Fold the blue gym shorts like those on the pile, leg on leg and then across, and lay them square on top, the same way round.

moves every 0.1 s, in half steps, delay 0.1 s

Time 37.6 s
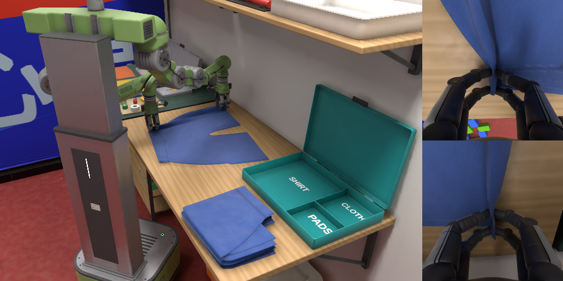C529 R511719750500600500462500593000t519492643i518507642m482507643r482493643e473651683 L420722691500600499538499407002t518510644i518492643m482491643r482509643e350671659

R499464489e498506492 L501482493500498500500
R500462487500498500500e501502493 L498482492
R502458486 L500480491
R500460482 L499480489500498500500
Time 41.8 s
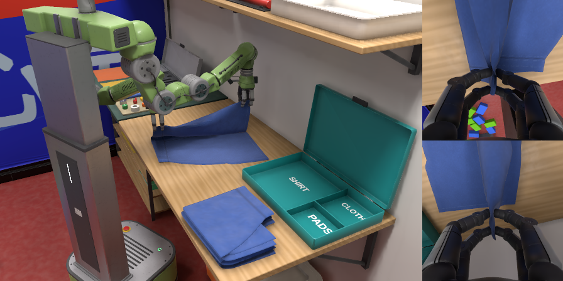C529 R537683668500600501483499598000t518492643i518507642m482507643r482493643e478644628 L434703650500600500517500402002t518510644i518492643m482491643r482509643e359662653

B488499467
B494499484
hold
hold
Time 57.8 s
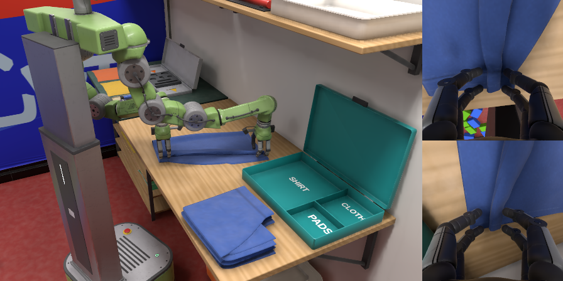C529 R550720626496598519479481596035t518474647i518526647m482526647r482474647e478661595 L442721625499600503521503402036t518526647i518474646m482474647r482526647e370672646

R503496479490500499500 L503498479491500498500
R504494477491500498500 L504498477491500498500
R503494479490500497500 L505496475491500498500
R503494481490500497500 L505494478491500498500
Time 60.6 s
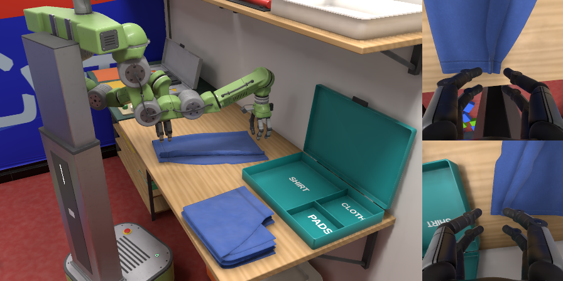C529 R548692616500600500469500595036t518474647i518526647m482526647r482474647e475647596 L443697622500600500531500405037t518526647i518474647m482474647r482526647e374657644

R497448500e503452500 L497448500e500452500
R497442500e503448500 L497442500e503446500
R497444500e503448500 L497446500e503450500
R497448500e503452500 L497450500e501452498
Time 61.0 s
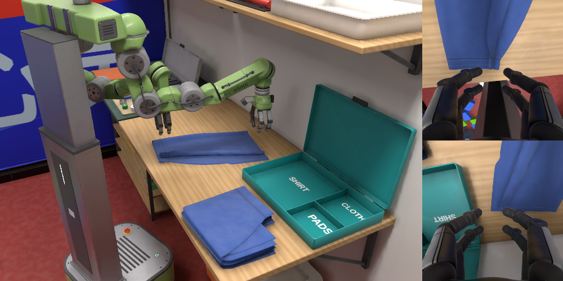C529 R548682616500600500469500595036t518474647i518526647m482526647r482474647e475639596 L443687622500600500531500405037t518526647i518474647m482474647r482526647e374649644

R497454500e503456500 L497456500e500456500
R497460500e502458501 L497460500e500460500
R497468500e500464500 L497468500e500466500
R497480500e500478500 L497482500e499478502
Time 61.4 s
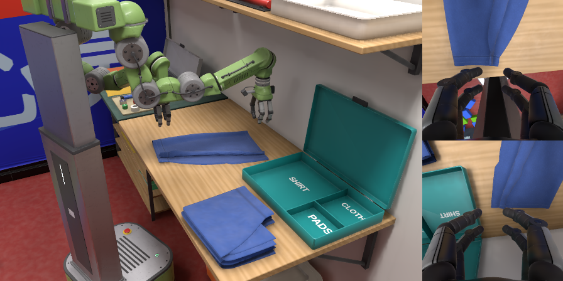C529 R548673616500600500469500595036t518474647i518526647m482526647r482474647e475629596 L443678622500600500531500405037t518526647i518474647m482474647r482526647e374640644

hold
hold
L498498499
hold
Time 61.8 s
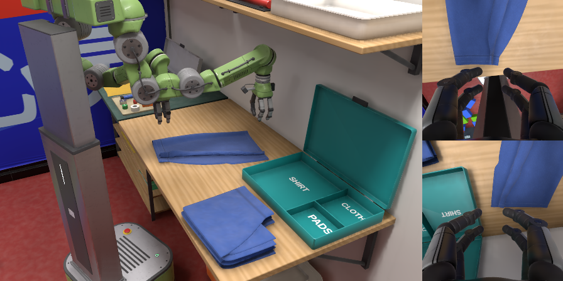C529 R548671616500600500469500595036t518474647i518526647m482526647r482474647e475627596 L443676622500600500531500405037t518526647i518474647m482474647r482526647e374637644

hold
B501501494
R496498499 B502504482
B504507467
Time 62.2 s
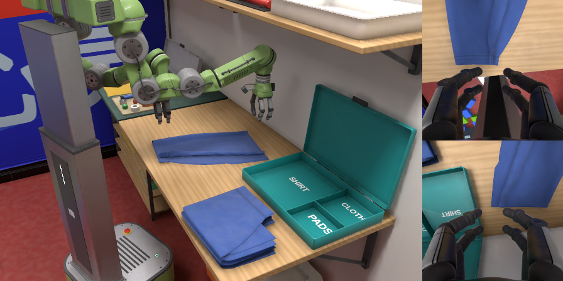C529 R548671614500600500470500595036t518474647i518526647m482526647r482474647e475627595 L444676621500600500530500404037t518526647i518474647m482474647r482526647e374637645

B506509453
B508511442
B509513433
B510515427
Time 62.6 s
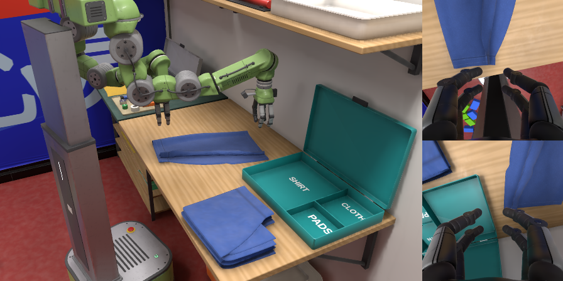C529 R547671594500600500484500599036t518474647i518526647m482526647r482474647e471627584 L445676616500600500515500401037t518526647i518474647m482474647r482526647e380637650

B510515425
B510515426
B509513432
B508512439
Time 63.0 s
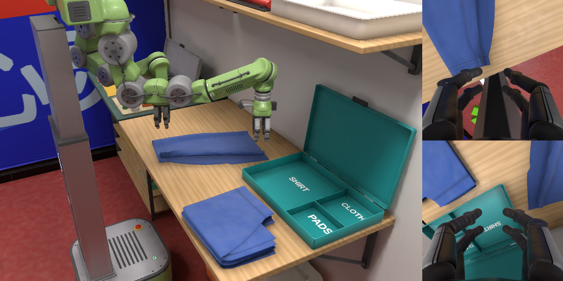C529 R540671565500600500506500600036t518474647i518526647m482526647r482474647e464627572 L445676609500600500494500400037t518526647i518474647m482474647r482526647e389637656

B507510449
B505508462
B503504477
hold
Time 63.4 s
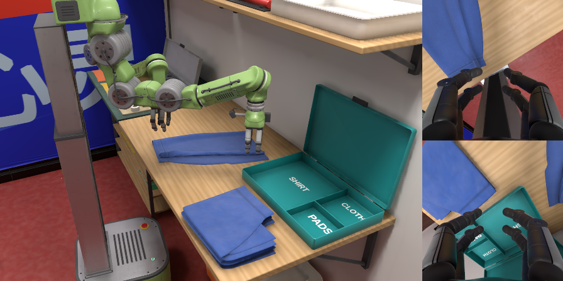C529 R533671548500600500520500598036t518474647i518526647m482526647r482474647e459627565 L444676604500600500480500402037t518526647i518474647m482474647r482526647e395637658

hold
hold
hold
hold
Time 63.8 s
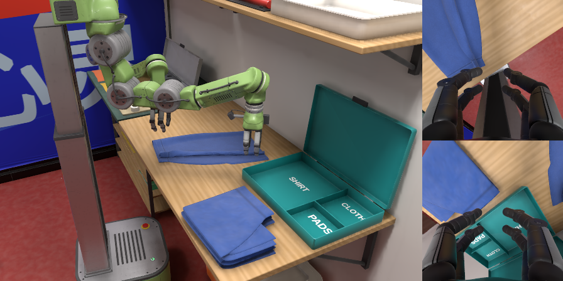C529 R532671547500600500520500598036t518474647i518526647m482526647r482474647e459627565 L444676603500600500480500402037t518526647i518474647m482474647r482526647e395637658

R497498514500496500500t500499500i500501500r500499500 L498498510500496500500
R495498526500490500500t500498500i500502500m500502500r500498500 L497498518500490500500
R494498531500488500500 L496500522500486500500
R492498533500488500500t500498500i500502500m500502500r500498500 L495500524500486500500
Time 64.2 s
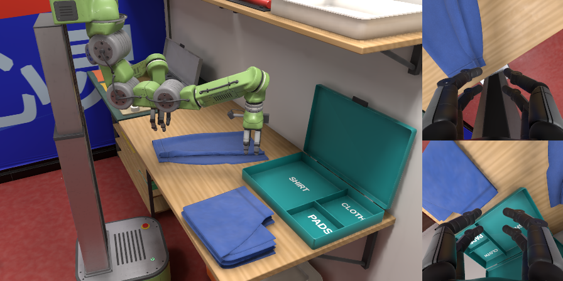C529 R532671550500600500516500599038t518473647i518527647m482527647r482473647e458627567 L444676605500600500484500401037t518526647i518474647m482474647r482526647e394637659

R493498537500486500500t500498500i500502500m500502500r500498500 L495500526500484500500
R492500539500484500500t500498500i500502500m500502500r500498500 L495500526500484500500r500501500
R492502541500484500500t500497500i500503500m500503500r500497500 L497500528500482500500
R492502543500482500500t500498500 L497500528500482500500
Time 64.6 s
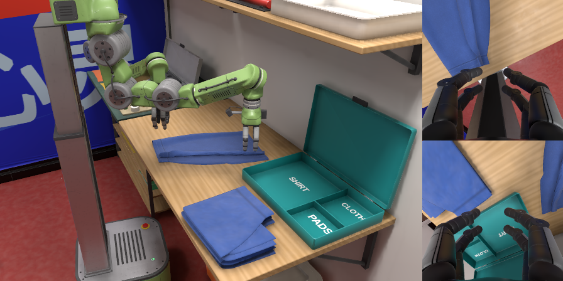C529 R531671557500600500507500600042t518471647i518529647m482529647r482471647e457628569 L444676610500600500494500400037t518526647i518474647m482474647r482526647e392638662

R491502547500480500500t500497500i500503500m500503500r500496500 L496500530500480500500
R488502549500480500500r500498500 L496500532500480500500t500501500i500499500m500499500
R488502551500480500500t500497500i500504500m500504500r500496500 L495500534500478500500
R488506553500480500500i500503500m500502500r500498500 L494502533502476500500t500501500r500501500
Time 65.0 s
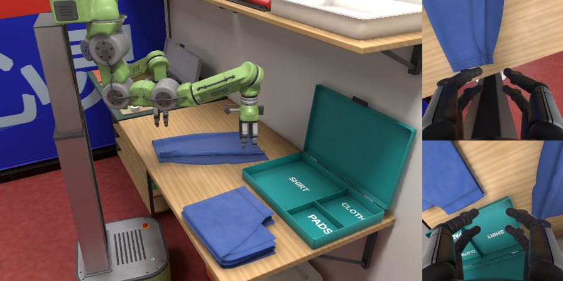C529 R529672566500600500493500600048t518468647i518532647m482532647r482468647e455629573 L443676616500600499508499400037t518526647i518474647m482474647r482527647e390639665

R487506555500478500500t500496500i500505500m500504500r500496500 L495502534502476500500i500499500m500499500
R487508557502476500500t500498500i500502500m500502500r500498500 L495502534500476500500t500501500
R485508558502476500500t500495500i500505500m500505500r500495500 L495502536500474500500
R483510558500476500500t500498500i500502500m500503500r500497500 L493502535500474498500i500499500m500499500r500501500
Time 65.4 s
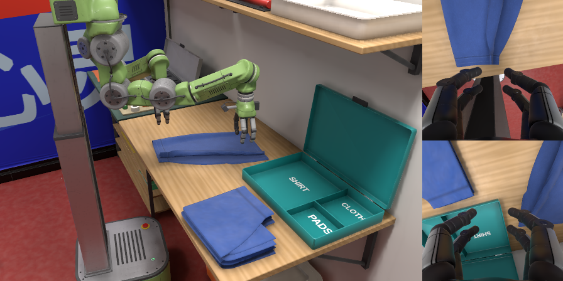C529 R526674579500600500475500597056t518464647i518536647m482535647r482465647e451630579 L443676624500600499528499404039t518528647i518473647m482473647r482528647e385640670

R483510558500474500500t500495500i500505500m500506500r500494500 L493502535502472498500
R480510559500474500500t500498500i500502500m500503500r500497500 L493504535502472500500t500501500i500499500m500499500
R480512559500474500500t500495500i500506500m500506500r500494500 L494502533500472500500
R478514561502472500500t500498500i500503500m500502500r500498500 L494504531500472500500i500499500m500499500r500501500
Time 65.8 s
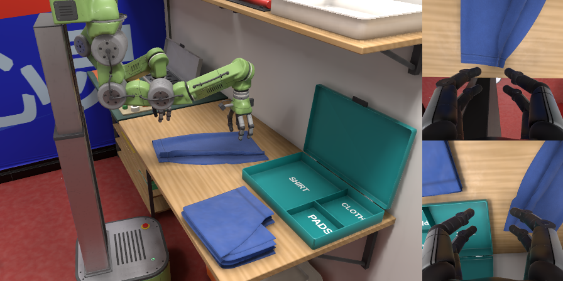C529 R523676591500600499457501590064t519460647i518540647m482540647r482460647e448632583 L442677631500600500547500412041t518528647i518472647m482472647r482528647e381641673

R476514561502472500500t500494500i500506500m500506500r500494500 L494504531500470500500
R474514558500472500500t500497500i500503500m500502500r500498500 L494504531500470500500i500499500
R472516558500472500500t500493500i500507500m500507500r500493500e480506517 L492504531502470500500
R470518559500470500500t500498500i500503500m500503500r500497500e479504516 L490506529502470500500t500501500i500499500m500499500r500501500
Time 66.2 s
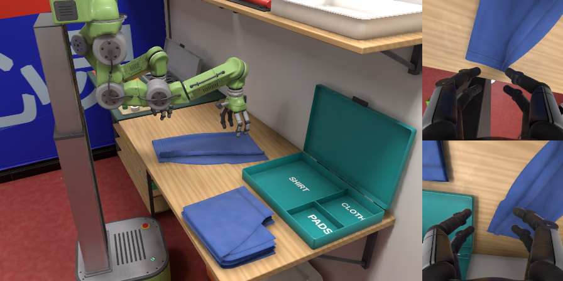C529 R519679602500600499442500581074t519455647i518545647m482545647r482455647e445634586 L441678637500600499563499422042t518529647i518471647m482471647r482529647e379643674

R465520565502468500500t500493500i500507500m500508500r500492500 L491504527500470500500
R462522568502468500500t500498500i500503500m500503500r500497500 L489506524500470500500
R460528570500466500500t500493500i500508500m500507500r500493500 L490506522500470500500
R458532571500466500500t500498500i500502500m500502500r500498500 L490506522500470500500t500501500i500499500m500499500r500501500
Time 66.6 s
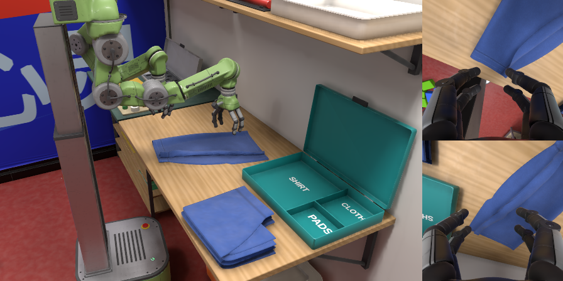C529 R511684617500600500423500563086t519449647i518551647m482551647r482449647e440636590 L439679643500600500580500440043t518530647i518470647m482470647r482530647e374645676

R455534573502468500500t500493500i500507500m500507500r500493500 L490508520500472500500e483500505
R456536571502468500500t500499500i500501500m500502500r500498500 L490510520502474500500
R458538567502468500500t500494499i500506499m500507499r500493499 L490512520502474500500
R461540562500468500500t500498499i500502499m500502499r500498499 L490512518500474500500i500499500m500499500r500501500
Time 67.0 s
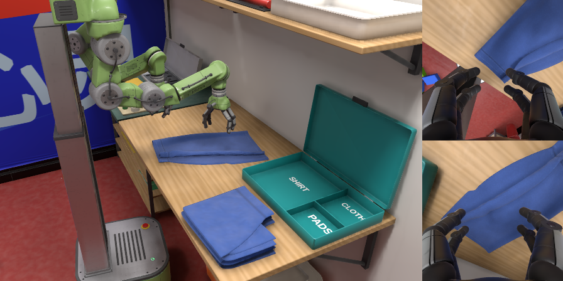C529 R502692632500600499410500543096t519444647i518556647m482556647r482444647e436640594 L437681648500600500591500458045t518531647i518470647m482470647r482530647e371646677

R465538556502468498500t500493500i500507500m500507500r500493500 L491514517500474500500
R468538549502468498500t500499500i500501500m500501500r500499500 L491516517500474500500t500501500
R472538539502470500500t500495500i500506500m500505500r500495500 L491516515500476500500
R478536530500472500500t500499500i500501500m500501500r500499500 L491516513500476500500
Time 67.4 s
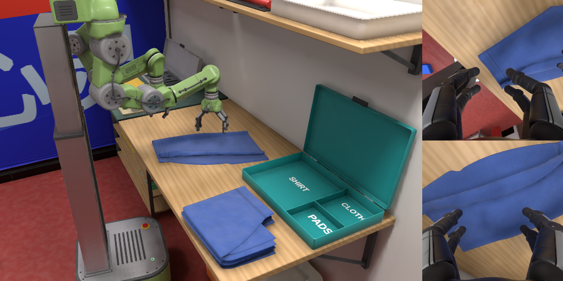C529 R495701644500600500402500521106t519439646i518561647m482561647r482439647e434644597 L435684652500600499597500476046t518531647i518469647m482469647r482531647e367649678

R486534522500472500500t500493500i500507500m500507500r500493500 L491518513502476500500
R489532512502474500500t500489500i500511500m500511500r500489500 L493520513502478500500i500499500m500499500r500501500
R495528505502484500500t500491501 L494520511500478500500
R498526500t500495500 L492518511500478500500
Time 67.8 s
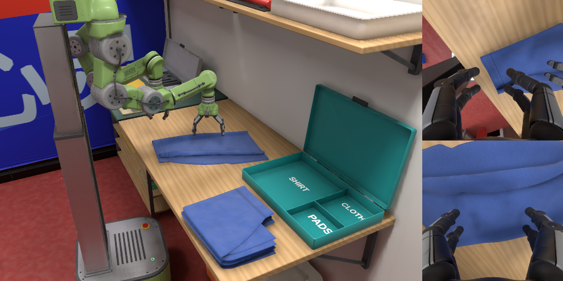C529 R492708648500600500400500501126t519429646i518571647m482571647r482429647e434646598 L434688655500600500600500493047t518531647i518469647m482469647r482531647e365653678

R498524498500498498500 L492516509500480500500
R498524498 L492518509500482500500t500501500i500499500m500499500e487506502
R498524500 L493518507500482500500
R498522500 L493516507500482500500
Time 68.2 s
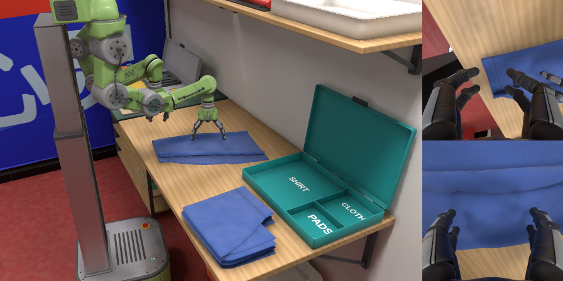C529 R492713648500600500400500500126t519426647i518574647m482574647r482426647e433647598 L433692657500600500600500506048t518532647i518468647m482468647r482532647e363654678

R498522498 L495514507500484500500
R498520498 L495514505500484500500t500501500r500501500
R498518500 L493514503500486500500
R498514500 L495512503500488500500
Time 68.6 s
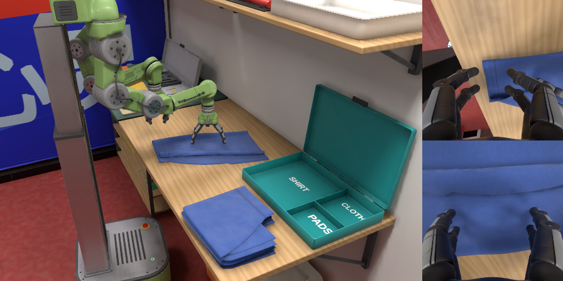C529 R492718648500600500400500500126t519426646i518574647m482574647r482426647e434649598 L432695658500600499598500518049t518532647i518468647m482468647r482532647e361656678

R498514500 L495512503502488500500
R498512498 L495510503502490500500
R500506498 L496506501500494500500
R498502498
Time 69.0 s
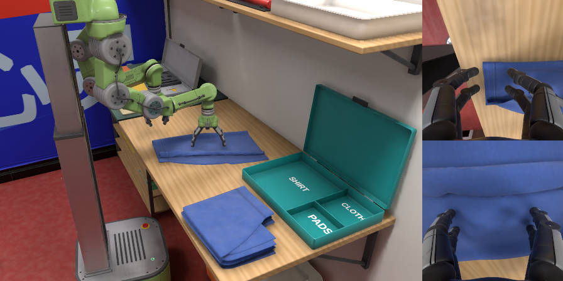C529 R492721648500600500400500500126t519426646i518574647m482574647r482426647e434650598 L431698659500600500596500527049t518533647i518468647m482468647r482533647e360658678

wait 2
R498498500
hold
L498500498
hold
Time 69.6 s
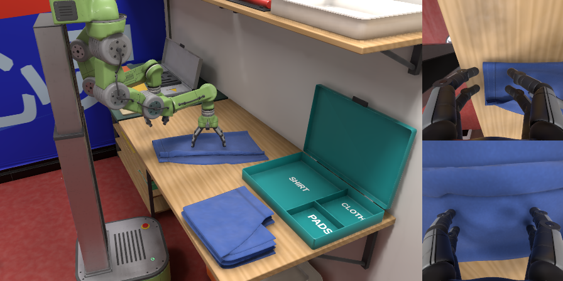C529 R492722648500600500400500500126t519426646i518574647m482574647r482426647e434650598 L431698659500600500596500528049t518533647i518468647m482468647r482533647e360658678

hold
L498498498
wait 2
R499498494
R498498489e499496496
R499500485e497496493
R499500484e496498491
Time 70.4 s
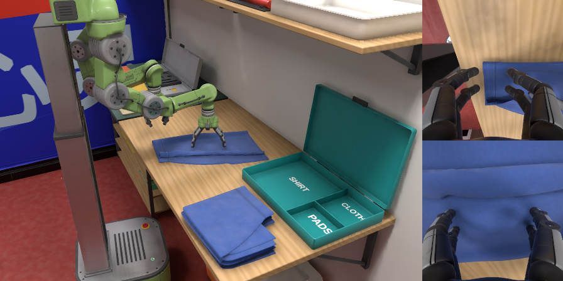C529 R492722647500600500400500500126t519426646i518574647m482574647r482426647e433649597 L431698659500600500596500528049t518533647i518468647m482468647r482533647e360658678

R498498481
R498498479
R498500477
R498498477
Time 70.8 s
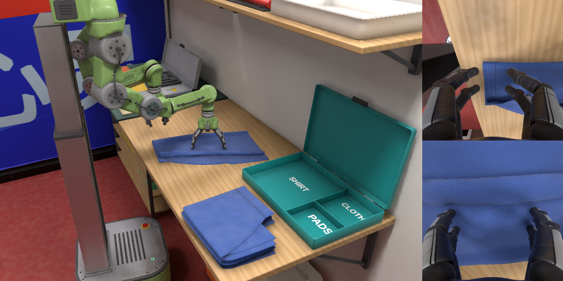C529 R492722643500600500400500500126t519426646i518574647m482574647r482426647e432650595 L431698659500600500596500528049t518533647i518468647m482468647r482533647e360658678

R497498475
R499498473
R497500471
R497498471
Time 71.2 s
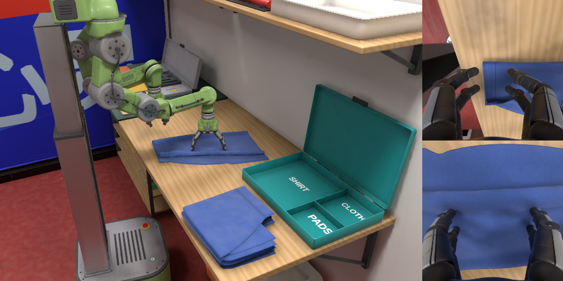C529 R492722639500600500400500500126t519426646i518574647m482574647r482426647e430650593 L431698659500600500596500528049t518533647i518468647m482468647r482533647e360658678

R497500471
R500500469
R498500469
R498498469
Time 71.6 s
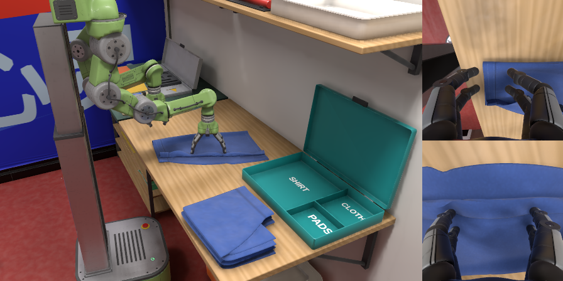C529 R492722632500600500400500500126t519426646i518574647m482574647r482426647e428651590 L431698659500600500596500528049t518533647i518468647m482468647r482533647e360658678

R498498467
R498500467
R498500467
R498498469
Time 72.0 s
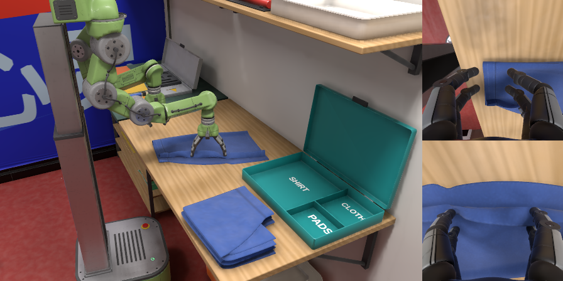C529 R492722625500600500400500500126t519426646i518574647m482574647r482426647e425651586 L431698659500600500596500528049t518533647i518468647m482468647r482533647e360658678

R498496469
R498494469
R499492471
R499490475
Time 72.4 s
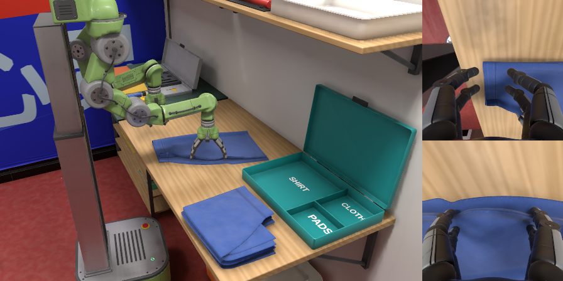C529 R492721618500600500400500500126t519426646i518574647m482574647r482426647e423651584 L431698659500600500596500528049t518533647i518468647m482468647r482533647e360658678

R498486479
R499482484
R499476485
R498472487
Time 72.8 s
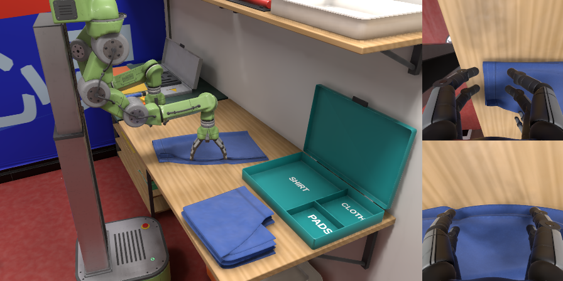C529 R492718615500600500400500500126t519426646i518574647m482574647r482426647e422650583 L431698659500600500596500528049t518533647i518468647m482468647r482533647e360658678

R498470489
R500470492
R499472494
R499476496
